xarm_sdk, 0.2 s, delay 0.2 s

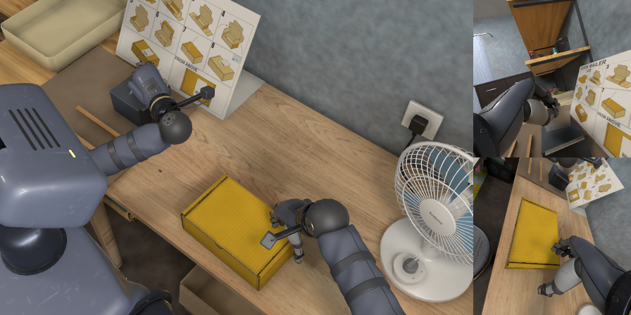R 450 -137 117, -5 -9 -99, 45 89 -10, 80, tips 15 -1 125, 21 95 125, 4 94 126, -12 95 122, -28 95 107. L 570 372 183, 50 61 -61, 0 -71 -71, 0, tips 15 -40 124, 24 -50 125, 6 -52 125, -10 -40 60, -21 -39 54. Base. Camera -30 -393 1116, 46 38 -80, 64 -77 1
right.set_servo_cartesian([449.6, -136.9, 117.4, -174.0, 0.0, 153.0])
right.set_gripper_position(711)
right.move_thumb(14.7, -0.9, 124.5)
right.move_index(20.9, 94.6, 125.1)
right.move_middle(4.1, 94.2, 125.6)
right.move_ring(-12.5, 95.3, 122.0)
right.move_little(-27.6, 94.9, 107.1)
left.set_servo_cartesian([570.1, 371.5, 182.7, -131.0, -20.8, -22.0])
left.set_gripper_position(0)
left.move_thumb(14.7, -39.6, 124.0)
left.move_index(24.2, -49.6, 125.4)
left.move_middle(5.8, -52.0, 124.7)
left.move_ring(-9.6, -39.9, 59.8)
left.move_little(-20.9, -39.0, 54.4)
base.move(0.0, 0.0, 0.0)

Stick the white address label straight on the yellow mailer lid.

right.set_servo_cartesian([449.4, -136.9, 117.5, -174.0, 0.0, 153.0])
right.set_gripper_position(707)
right.move_thumb(14.8, -0.8, 124.5)
right.move_index(20.9, 94.5, 125.2)
right.move_middle(4.1, 93.8, 125.7)
right.move_ring(-12.5, 95.2, 122.0)
right.move_little(-27.6, 95.5, 107.1)
left.set_servo_cartesian([545.6, 305.0, 196.7, -130.6, -21.8, -37.0])
left.move_thumb(15.9, -50.5, 120.1)
left.move_index(22.5, -43.7, 123.1)
left.move_middle(5.5, -47.3, 122.5)
left.move_ring(-9.6, -40.9, 56.7)
left.move_little(-20.9, -40.0, 52.4)
